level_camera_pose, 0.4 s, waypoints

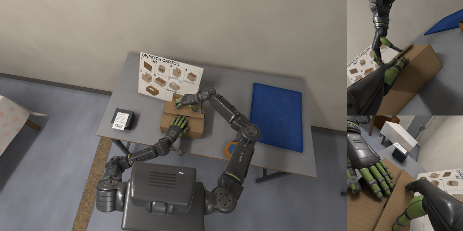R 74 1050 550, -1 100 1, -97 -2 22, 96, tips 14 -11 122, 21 105 124, 4 106 125, -13 107 122, -28 105 102. L 31 1117 412, 20 93 30, -41 36 -84, 30, tips 55 -104 74, 27 -143 97, 4 -154 102, -18 -145 98, -40 -123 85. Base. Camera 1977, 0 90 43, 100 0 0
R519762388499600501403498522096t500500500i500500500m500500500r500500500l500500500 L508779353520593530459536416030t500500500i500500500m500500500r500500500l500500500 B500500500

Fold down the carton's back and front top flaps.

R520753392500600500402500522096t498495498i500501500m501502500l499500500 L507779352518595525458531415014i500501502m502513513r501510510
